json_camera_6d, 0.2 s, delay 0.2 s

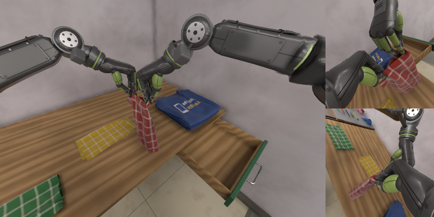R -44 -31 402, -10 79 61, -96 -23 14, 0, tips 15 41 125, 22 51 126, 4 48 126, -12 47 121, -28 49 109. L -111 -59 460, 23 78 58, -88 42 -23, 0, tips 15 -37 124, 21 -52 126, 4 -49 126, -13 -47 122, -28 -49 109. Base. Head 0 36. Camera 1295, 0 -81 -59
{"right": {"position": [-0.044, -0.031, 0.402], "rotation": [-0.251, 0.569, -0.783, -0.963, -0.232, 0.140], "gripper": 0.000, "thumb": [0.015, 0.041, 0.125], "index": [0.022, 0.051, 0.126], "middle": [0.004, 0.048, 0.126], "ring": [-0.012, 0.047, 0.121], "little": [-0.028, 0.049, 0.109]}, "left": {"position": [-0.111, -0.059, 0.460], "rotation": [0.423, 0.454, -0.784, -0.877, 0.422, -0.228], "gripper": 0.000, "thumb": [0.015, -0.037, 0.124], "index": [0.021, -0.052, 0.126], "middle": [0.004, -0.049, 0.126], "ring": [-0.013, -0.047, 0.122], "little": [-0.028, -0.049, 0.109]}, "base": [0.000, 0.000, 0.000], "head": [0.000, 0.628]}

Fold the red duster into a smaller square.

{"right": {"position": [-0.045, -0.031, 0.401], "rotation": [-0.250, 0.571, -0.782, -0.963, -0.231, 0.140], "gripper": 0.000, "thumb": [0.021, 0.083, 0.099], "index": [0.019, 0.026, 0.113], "middle": [0.005, 0.036, 0.119], "ring": [-0.012, 0.047, 0.121], "little": [-0.028, 0.049, 0.109]}, "left": {"position": [-0.112, -0.059, 0.458], "rotation": [0.423, 0.456, -0.783, -0.877, 0.424, -0.226], "gripper": 0.000, "thumb": [0.020, -0.078, 0.101], "index": [0.018, -0.026, 0.113], "middle": [0.005, -0.035, 0.119], "ring": [-0.013, -0.047, 0.122], "little": [-0.028, -0.049, 0.109]}, "base": [0.000, 0.000, 0.000], "head": [0.000, 0.630]}
